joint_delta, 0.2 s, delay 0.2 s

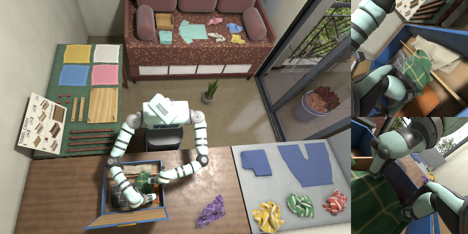R joints 74 46 -51 70 135 -85 -41, 595 -119 80, 0 11 -99, -7 99 11, 0, tips 12 28 105, 16 40 105, 2 39 106. L joints 90 23 -69 83 103 -72 9, 490 -119 81, 1 11 -99, -7 99 11, 0, tips 10 -32 104, 17 -34 102, 4 -42 106. Torso joints 165. Base. Camera 714 -111 1580, -44 13 -89, 10 99 9

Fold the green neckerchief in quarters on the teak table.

R541543492529527447561500t503519494i500488495m502494497 L529492528496526499510500t505485494i499506497m500508496 B500500500
